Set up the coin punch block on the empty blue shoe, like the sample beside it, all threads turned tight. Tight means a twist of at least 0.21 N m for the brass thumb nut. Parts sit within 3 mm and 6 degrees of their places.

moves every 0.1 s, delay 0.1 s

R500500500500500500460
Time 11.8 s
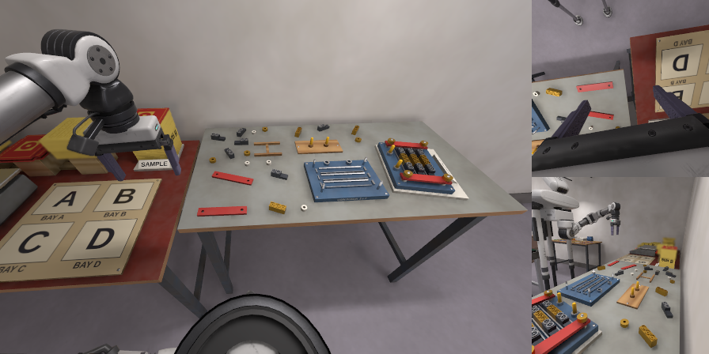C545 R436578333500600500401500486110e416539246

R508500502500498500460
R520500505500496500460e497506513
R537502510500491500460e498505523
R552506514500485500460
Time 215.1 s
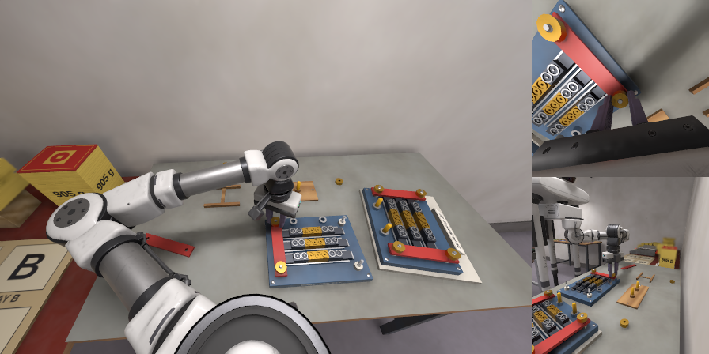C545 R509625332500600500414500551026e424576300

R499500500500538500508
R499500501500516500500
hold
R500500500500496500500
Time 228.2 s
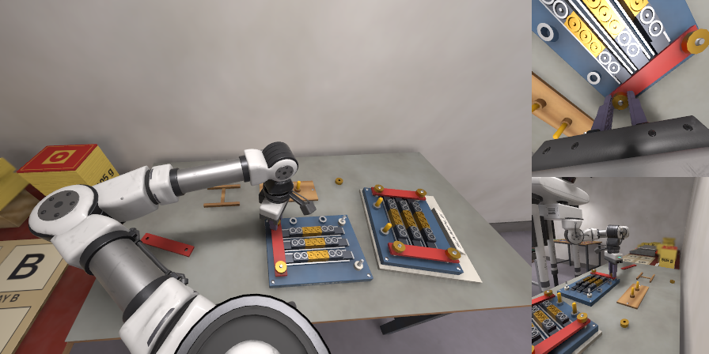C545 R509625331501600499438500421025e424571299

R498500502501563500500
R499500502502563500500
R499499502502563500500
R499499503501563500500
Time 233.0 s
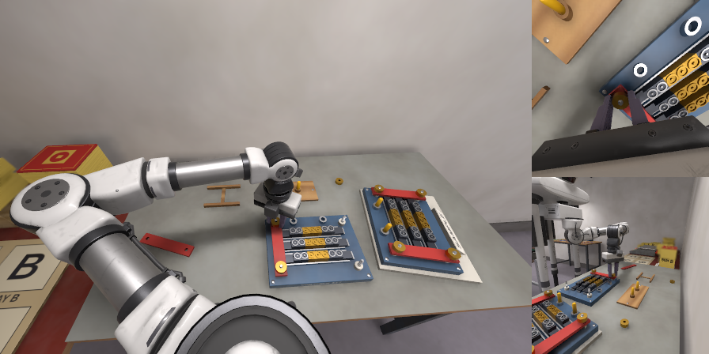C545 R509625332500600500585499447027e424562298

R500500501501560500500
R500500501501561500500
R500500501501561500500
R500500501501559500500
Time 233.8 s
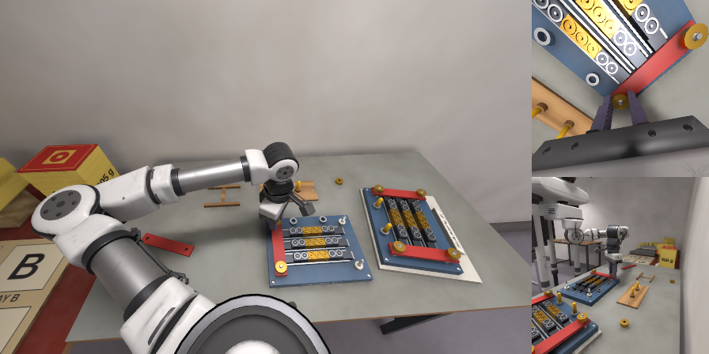C545 R509625332500600499439499421027e424571299

R500500502501548500500
R501500501501545500500
R501500500501529500490
R501500500500513500490
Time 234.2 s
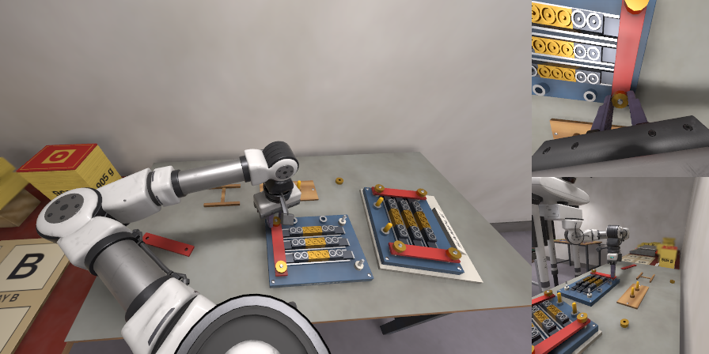C545 R509625332500600500407500464025e424572299

R501500500500503500490
hold
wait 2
R501500500500524499500
R501500500500544499500
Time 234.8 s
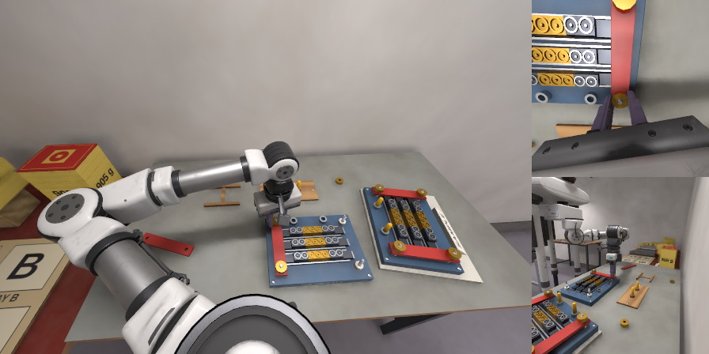C545 R509625332500600500405500468025e424572299

R501500500500537500500
R501500500501517500490
R501500500501504500490
R501500500500501499490
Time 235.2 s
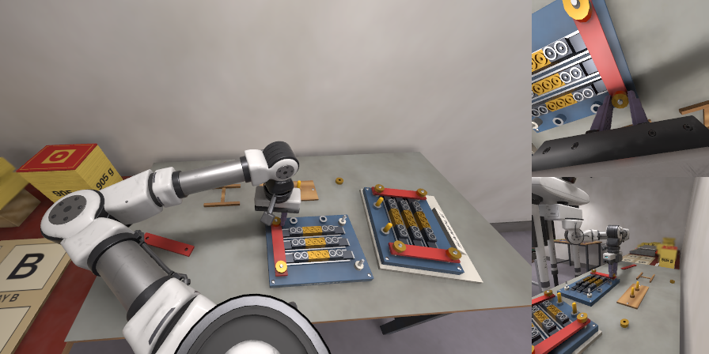C545 R509625332500600500400500509027e424574300

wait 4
R501500500500501500510
R501500500500501500507
hold
hold
hold
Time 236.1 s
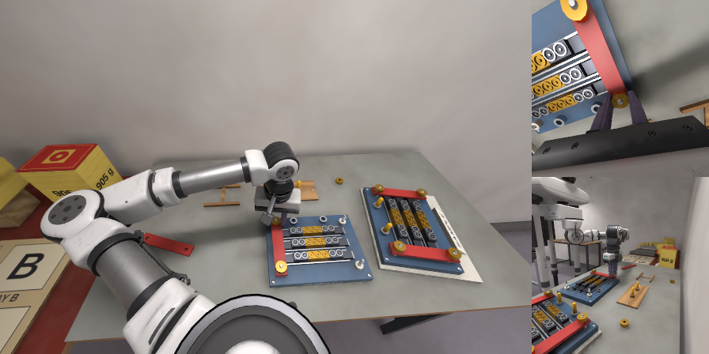C545 R509625332500600500401500510027e424573300

hold
hold
hold
R499487500
R496476499500498500511
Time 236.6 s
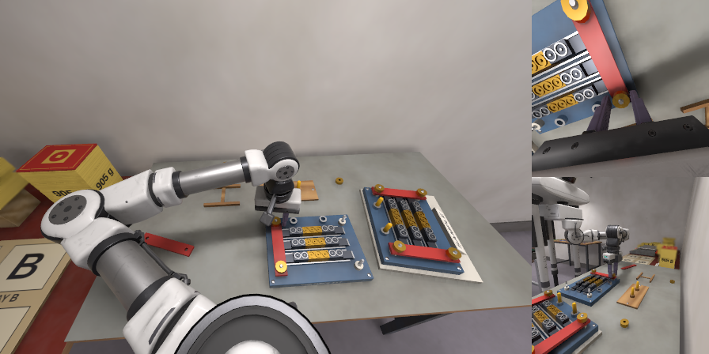C545 R509625332500600500401500511034e424574300

R479473497500491500500e487492480
R459479494500483500500
R443488491500476500500e470493440
R436496490500471500500e472481427
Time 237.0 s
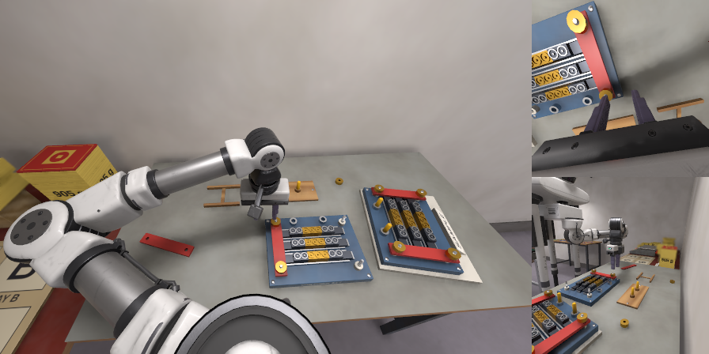C545 R495615330500600500401500490045e416570285

R434500489499467500500
R433500490499465500500
R433500490500464500500
R433500490500463501500
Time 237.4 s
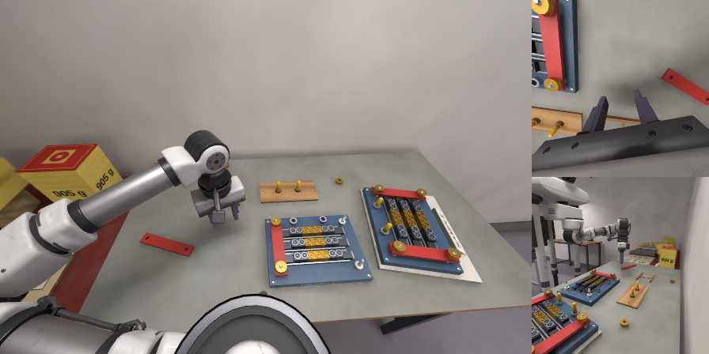C545 R471615326501600500413501451045e410567263

R433500490500464501500
R434501490500465501500
R438510491500468500500
R445520492500472500500
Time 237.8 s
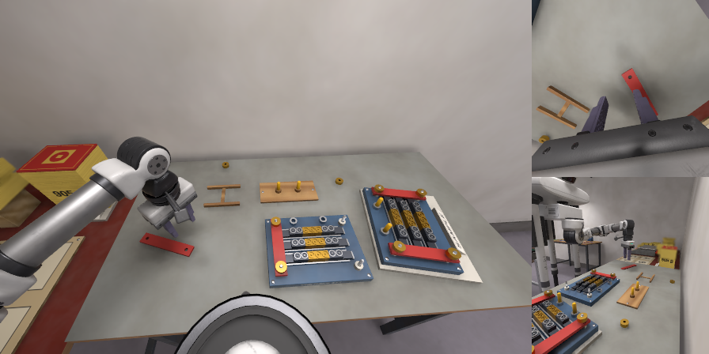C545 R441616322500600500453500412045e410568236

R462527495500480500500
R480527498500487501500
R494517500500494501500
R499507500
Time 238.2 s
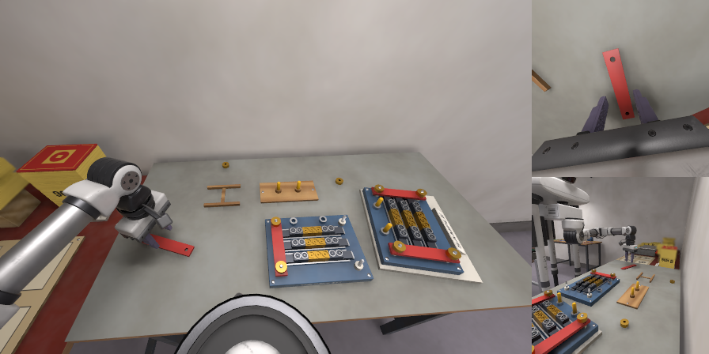C545 R430625320500600500472500404045e411572231

hold
R500500500
R500501501
R500509501
R500518500
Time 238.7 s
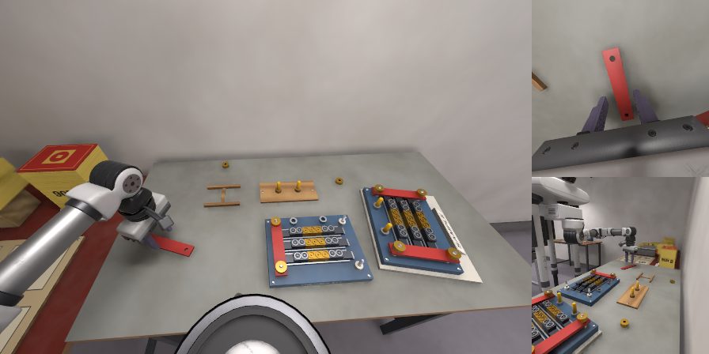C545 R430626320500600500472500404045e410573231

R500523500
R500522500
R500514500
hold
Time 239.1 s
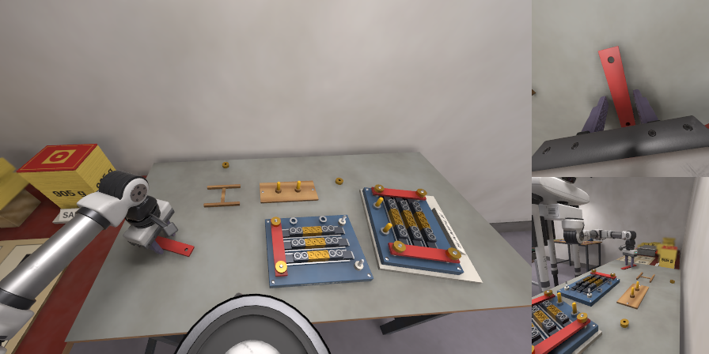C545 R430634320500600500472500404045e410577231

R500500500
R500500500500500500479
hold
hold
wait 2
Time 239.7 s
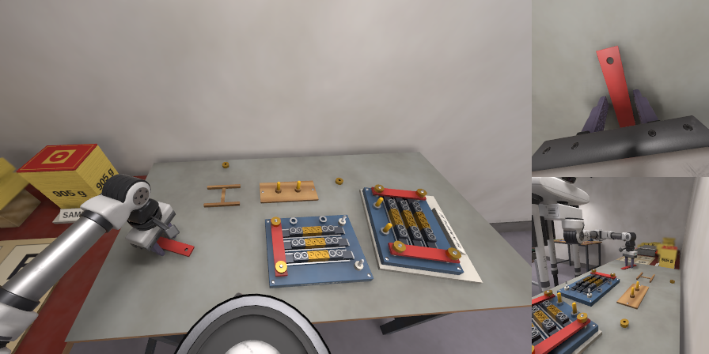C545 R430636320500600500472500404044e410577231

hold
hold
R500500500500500500492
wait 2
R500487500
R501472500500499500500
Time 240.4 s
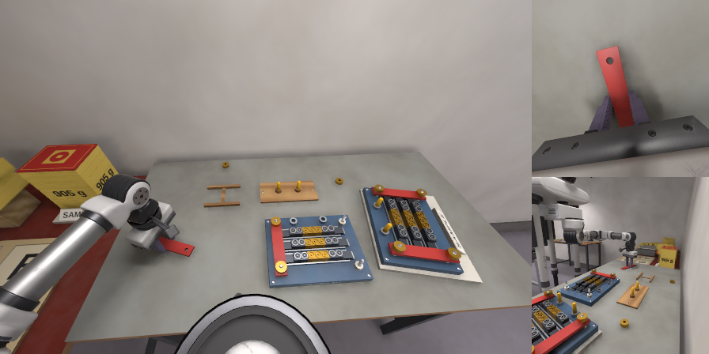C545 R430634320500600500472500404029e411577231

R509455501500494500500
R520446502500487500500
R537450505500481500500
R552463506500478500500
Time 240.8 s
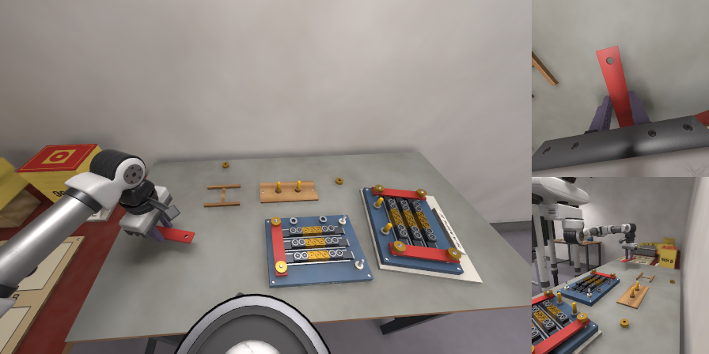C545 R435617321500600500484500401029e410569232

R562480506500476500500
R567492506500474500500
R569499505500472499500
R570501504500471499500
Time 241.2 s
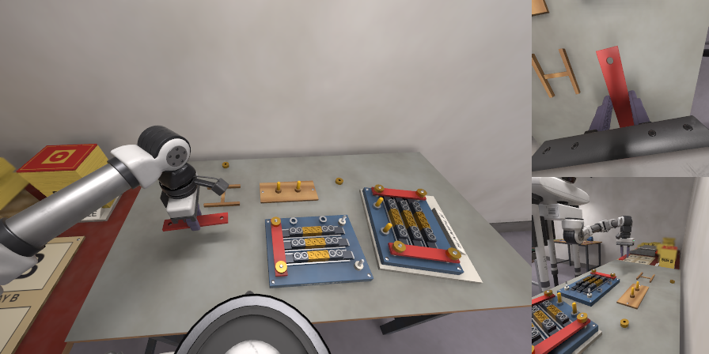C545 R464610324499600500524500403029e411555250

R570501503500470499500
R570500502500469499500e517476559
R569500501500468499500e520488565
R569500500501468499500e524499570
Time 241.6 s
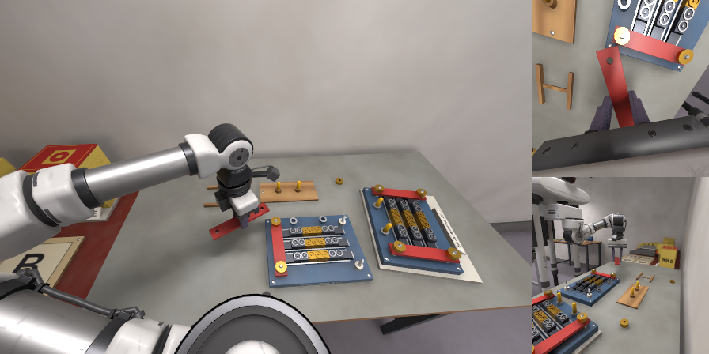C545 R489610324500600500558500419029e415547267

R570500499501469499500e531499571
R570500497500469499500e539502572
R570500496500470499500e547503570
R570500496500471499500e554505566
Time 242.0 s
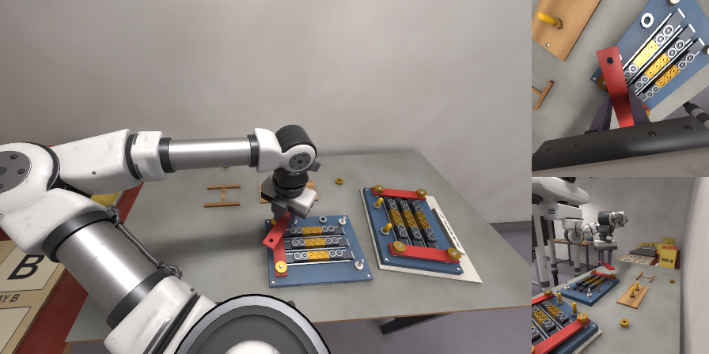C545 R517610323500600500587500451029e427546295

R569499494500472499500e561502558
R569500493500474499500e565504552
R567504492500477500500e567499543
R562510492500480499500e564496532
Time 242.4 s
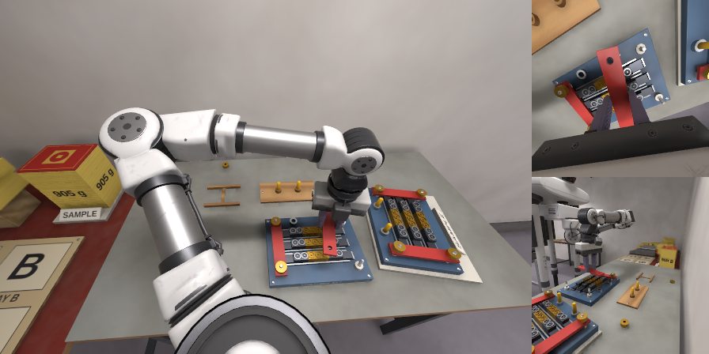C545 R545610321500600500599500486029e451547320

R543518494500485499500
R522523497500490499500
R506517500
hold
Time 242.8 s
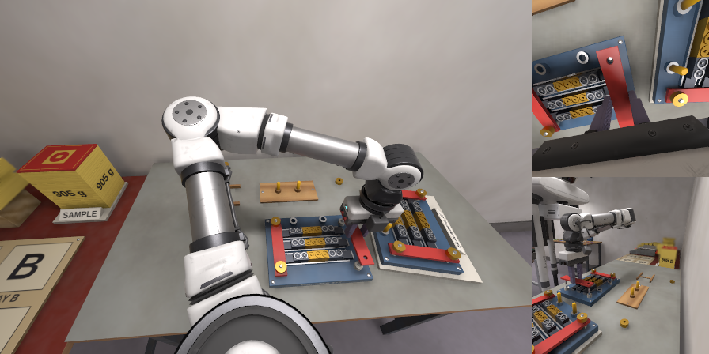C545 R560618318500600500600500505029e470546330

hold
R500499500
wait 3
R500501501
R499504501
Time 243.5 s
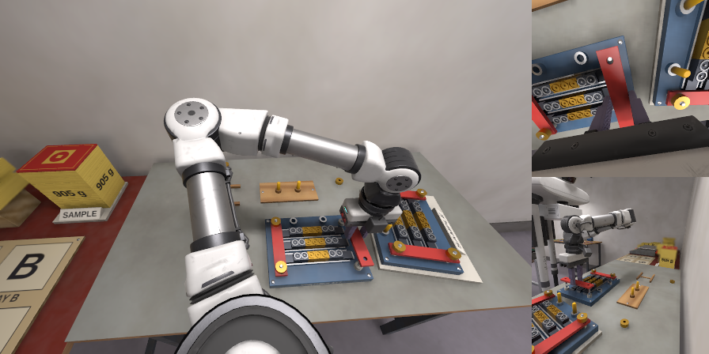C545 R560619319500600500600500506029e470547330

R499506501
R500507500
R500511500
R500515500
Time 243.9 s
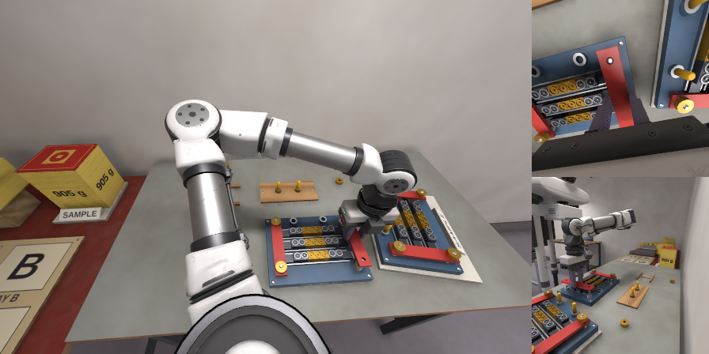C545 R560622319500600500600500506029e471549331

R500514500
R500510500
R500505500
hold
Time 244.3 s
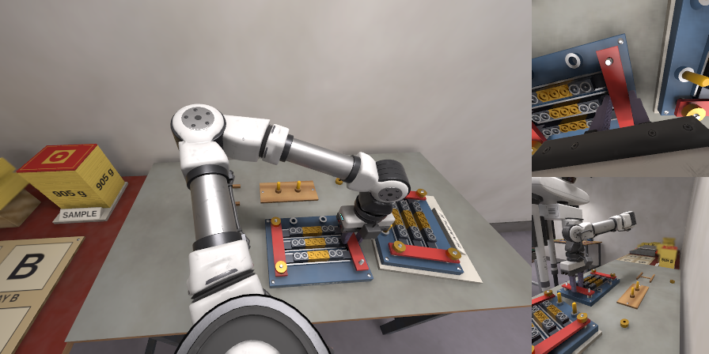C545 R560627319500600500600500505029e471550331

hold
hold
hold
R500500500500500500510
R500500500500500500507
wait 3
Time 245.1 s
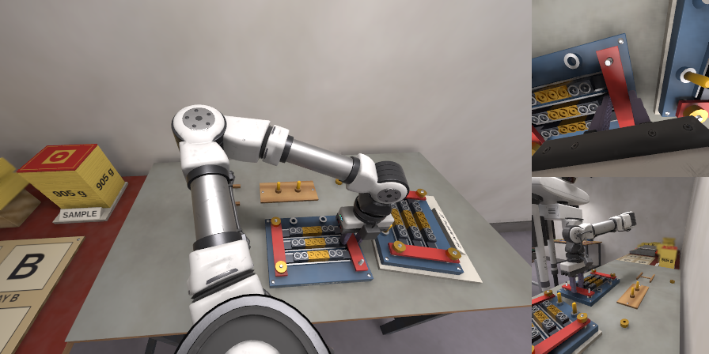C545 R560627319500600500600500505036e471551331

hold
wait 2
R500487500
R500475503500499500506
R503468518500497500500
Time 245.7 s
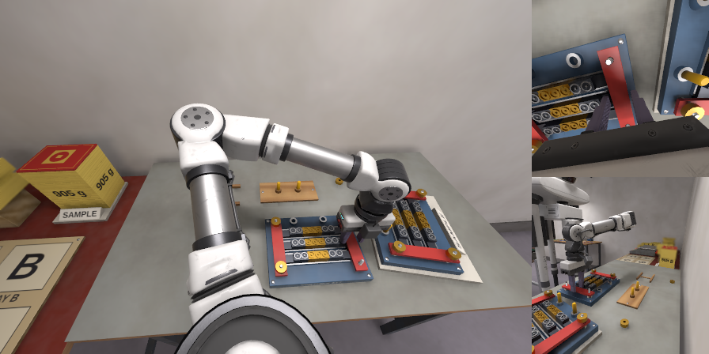C545 R560623319500600500600500506036e471548330

R506472536500495500500
R509482553500493500500
R511493564500491500500e511507506
R512499569500489500500e517511509
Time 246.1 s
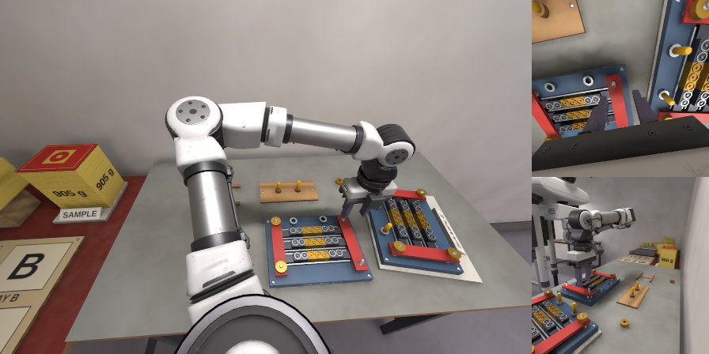C545 R563615335500600500599500513042e471546330

R511501570500488500500e521512510
R511500570501488500500
R511502569501489500500
R511509563501491500500
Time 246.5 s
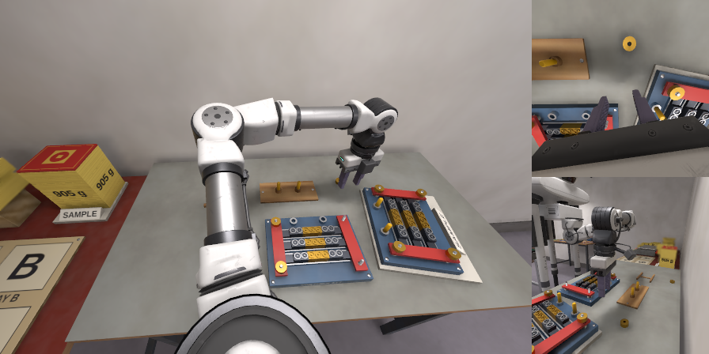C545 R568615367500600499595500531042e482552335

R509519554501493500500
R505527534501495500500
R503530513501498500500
R501521502
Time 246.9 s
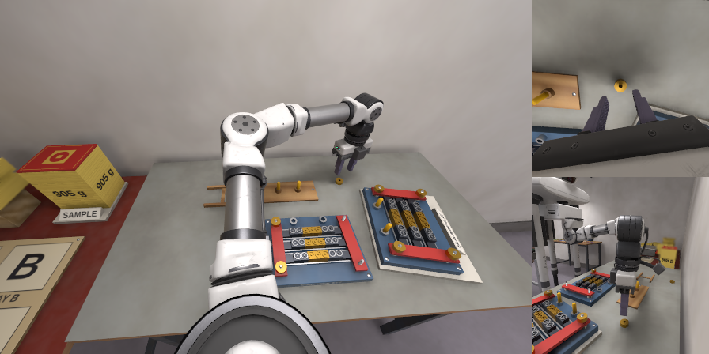C545 R570622381500600499593500538042e490557337

hold
hold
hold
R500509500500501500500
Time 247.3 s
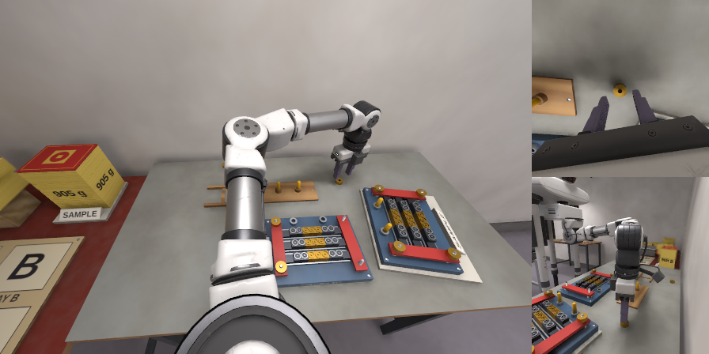C545 R570626381500600500593500537042e490560338

R500517501500502500500
R500523501
R500522501
R500514500
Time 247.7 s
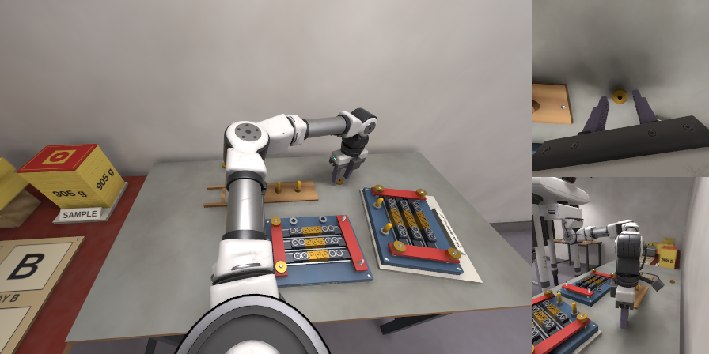C545 R570634382500600500593500536042e490564338

hold
R500500500
R500500500500500500476
hold
hold
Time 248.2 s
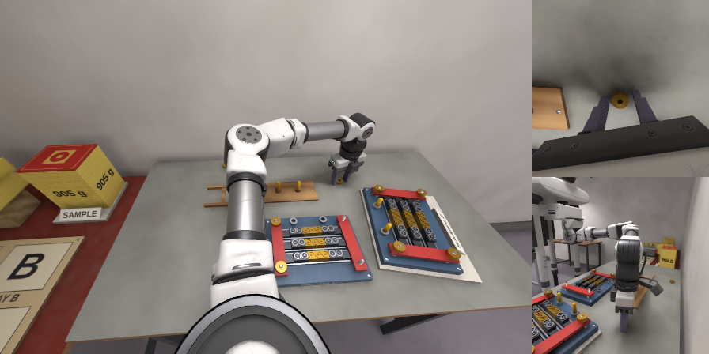C545 R570635382500600500593500536042e490564338

hold
hold
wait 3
R500489500
R500477500
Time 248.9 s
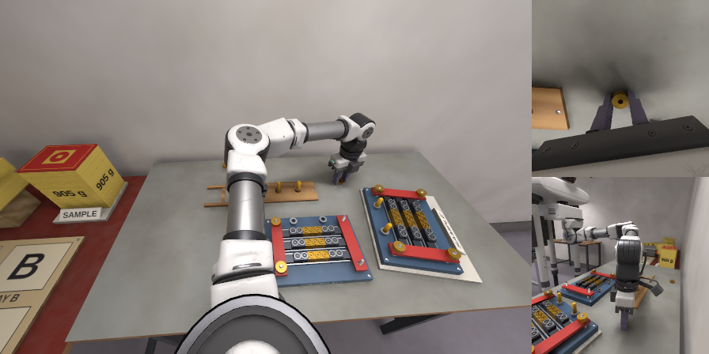C545 R570635382500600500593500536027e491564338

R500461500
R499453496500499500500
R496458482500492500500
R491471464500484500500
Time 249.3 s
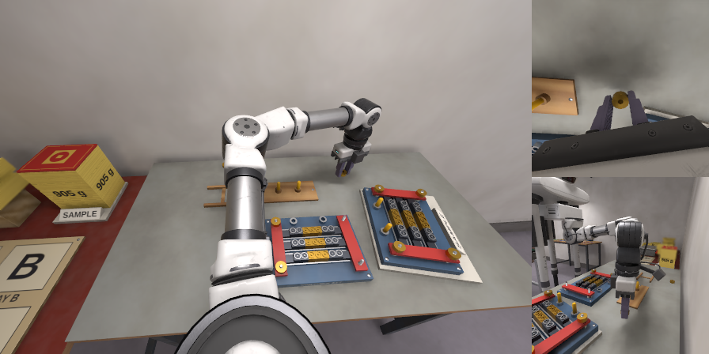C545 R570619381500600500593500537027e489555336

R487486450500477501500
R486495443499472500500
R486501440499470500500e472486489
R486502439499469500500e473497492
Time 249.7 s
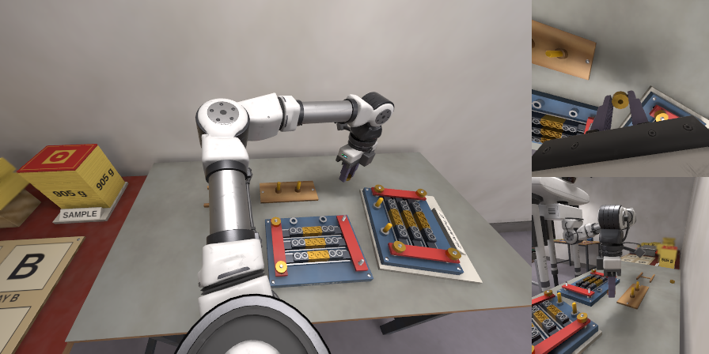C545 R566614364500600501579499561027e480548333

R486501441499471500500e478500493
R487503446499475500500
R491509461499483500500
R495515478499490500500
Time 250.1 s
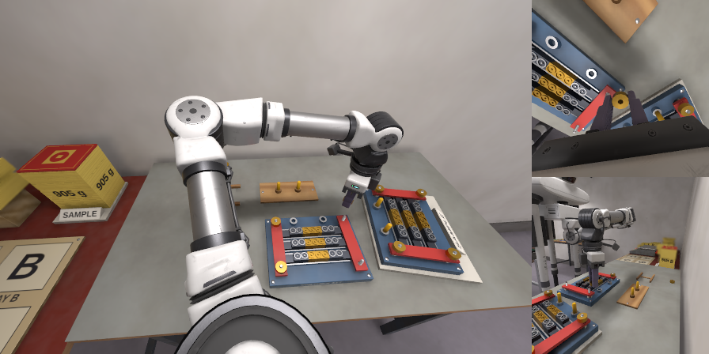C545 R560615338500600501546499589027e469545329

R498513492
hold
hold
hold
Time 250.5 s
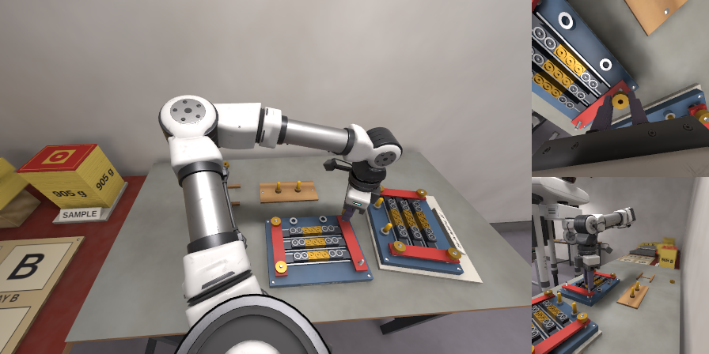C545 R559619335500600500542500591027e469545329

R500500500
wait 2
R499502500
R499504501
R499506501500499500500
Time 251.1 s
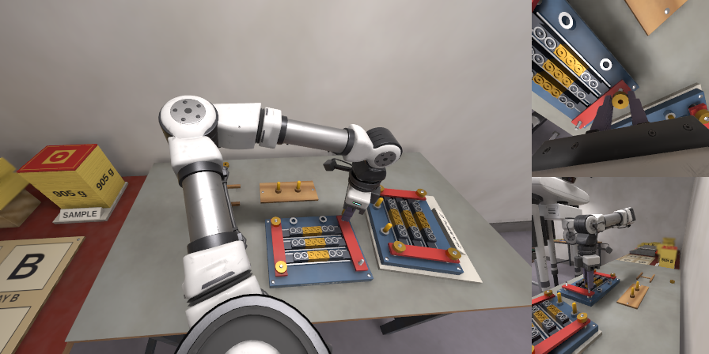C545 R559619335500600500542500591027e469546329

R500507500
R500508500
R500509500
R500508500
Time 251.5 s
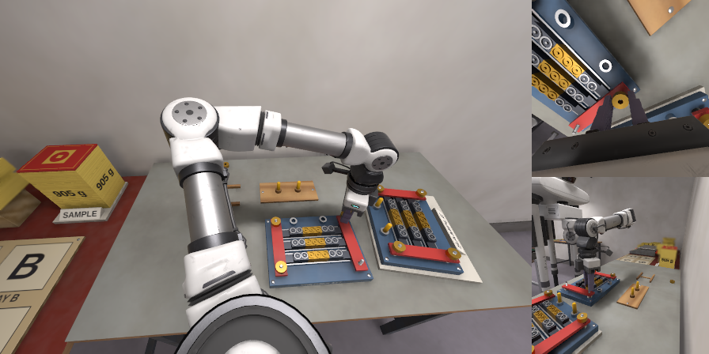C545 R559622335500600500541500591027e469547329

R500506500
hold
R500501500
hold
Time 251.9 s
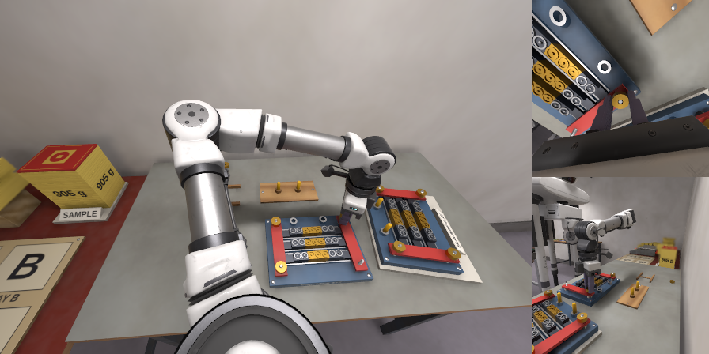C545 R559624335500600500541500591027e469548330

hold
R500501500501524500500
R500501500501548500500
R500501500500561500500
R500501500500563500500
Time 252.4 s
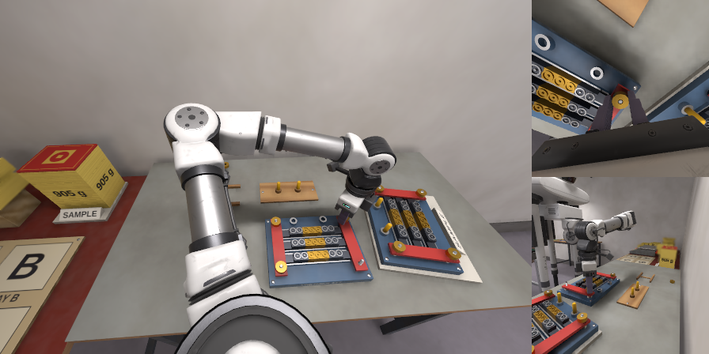C545 R559624335500600500581500559027e469551331

R500501500500563500500
R500501500500563500500e498518504
R500501500501562500500
R499501500501562500500
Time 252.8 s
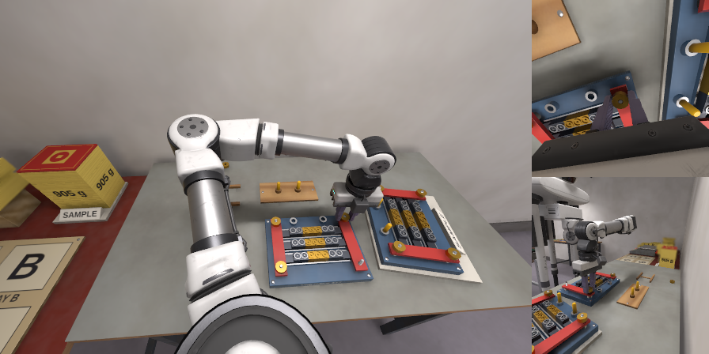C545 R559624335500600500597500477027e468557332

R499501500500563500500
R499501500500563501500
R499501500500563501500
R499501500501562501500
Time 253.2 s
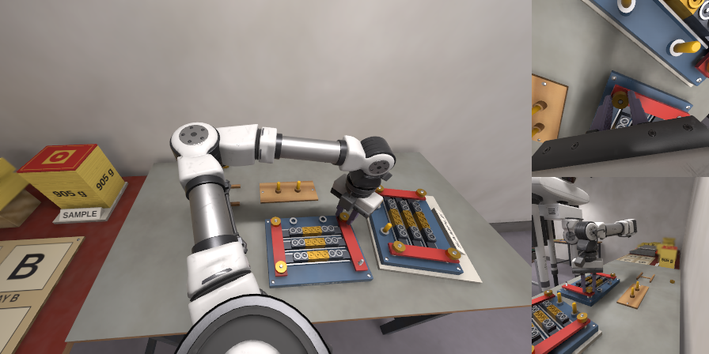C545 R559624335500600500545500411027e468561333

R499501500501562501500
R499501501500562501500
R499501501500563501500
R499500501501563501500
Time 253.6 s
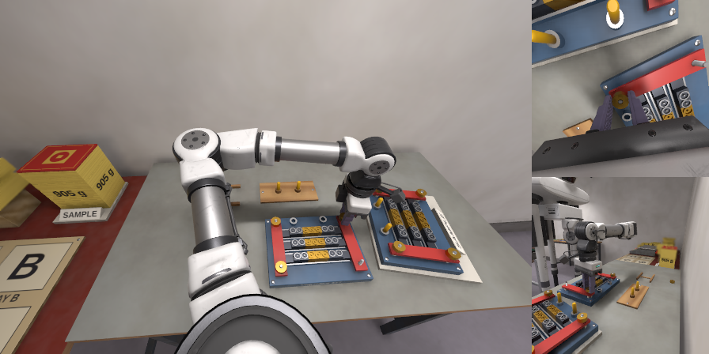C545 R559624335500600500461500408027e468564333

R499500501501562500500e499512501
R499500501501562500500
R499500501501562500500
R499500501501562501500
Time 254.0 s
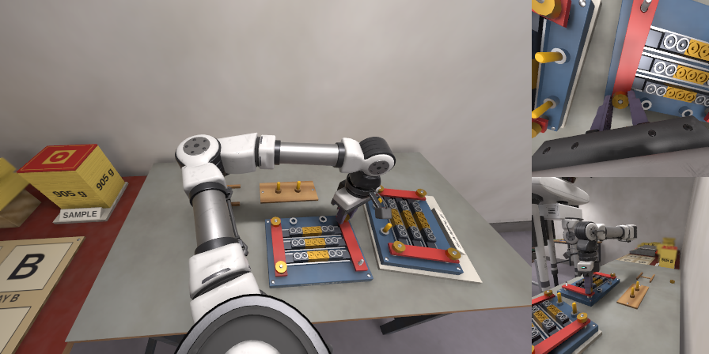C545 R559624335500600500405500470027e467568334

R499500502501562501500
R499500502501562500500
R499500502501562500500
R499500502501562501500
